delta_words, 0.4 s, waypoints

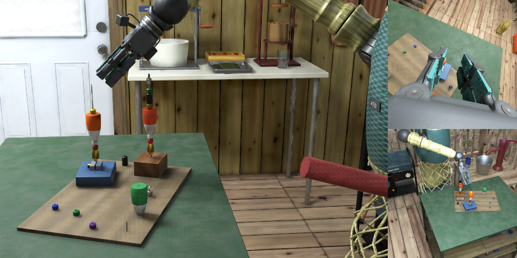R -215 250 1248, -69 71 -13, -19 0 98, 32. Camera 531, 0 30 95, 100 0 0

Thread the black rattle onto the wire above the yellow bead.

R left 11 down 30 away 37 tipaway 1 ccw 17 tipright 2
